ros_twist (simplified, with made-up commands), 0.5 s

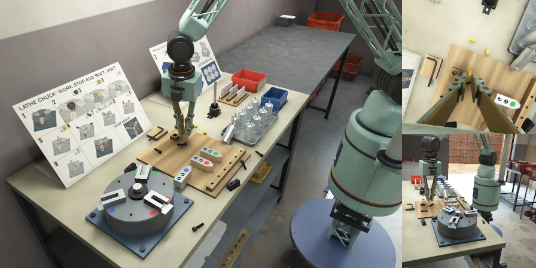R 651 415 63, 2 -4 -100, -97 -23 -1, 13. Base. Camera 94 1133 701, 45 -67 -58, -83 -56 1

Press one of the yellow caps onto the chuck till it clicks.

twist: {linear: {x: -0.055, y: 0.124, z: 0.045}, angular: {x: 0.69, y: 0.20, z: 0.21}}
gripper: {position: 0.000}
cmd_vel: {linear: {x: 0.000, y: 0.000}, angular: {z: 0.000}}
